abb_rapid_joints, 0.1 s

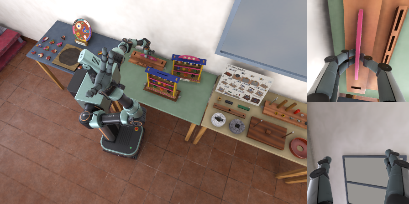R joints 103 -10 102 -35 -41 -76, 320 -258 2028, 22 -31 93, 15 95 28, 126, tips 0 -75 146, 12 74 147, -12 74 147. L joints -21 59 35 89 -48 22, 145 772 824, 2 10 -100, -16 -98 -10, 3, tips 0 10 145, 12 -10 147, -12 -10 147. Torso joints 863. Base. Camera 591 -562 2553, -13 42 -90, 97 25 -3
T_ROB_R: MoveAbsJ [103.2,-9.8,101.7,-35.2,-40.6,-76.0], vmax, fine, tool0;
T_ROB_R: g_MoveTo 126.1;
T_ROB_R: Set_thumb [0.0,-74.9,145.6];
T_ROB_R: Set_index [11.5,73.7,146.7];
T_ROB_R: Set_middle [-11.5,73.7,146.7];
T_ROB_L: MoveAbsJ [-20.8,59.0,35.5,88.8,-47.7,21.6], vmax, fine, tool0;
T_ROB_L: g_MoveTo 3.1;
T_ROB_L: Set_thumb [0.0,10.1,145.5];
T_ROB_L: Set_index [11.5,-10.1,146.5];
T_ROB_L: Set_middle [-11.5,-10.2,146.5];
Set_torso [862.7];
Set_base [0.0,0.0,0.0];

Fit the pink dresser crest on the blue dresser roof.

T_ROB_R: MoveAbsJ [103.2,-9.8,101.8,-35.1,-40.7,-76.0], vmax, fine, tool0;
T_ROB_R: Set_index [11.5,73.6,146.8];
T_ROB_R: Set_middle [-11.5,73.6,146.8];
T_ROB_L: MoveAbsJ [-27.0,62.1,41.0,92.5,-46.6,25.1], vmax, fine, tool0;
T_ROB_L: g_MoveTo 0.0;
T_ROB_L: Set_thumb [0.0,-13.0,132.1];
T_ROB_L: Set_index [11.5,7.2,138.1];
T_ROB_L: Set_middle [-11.5,8.1,138.1];
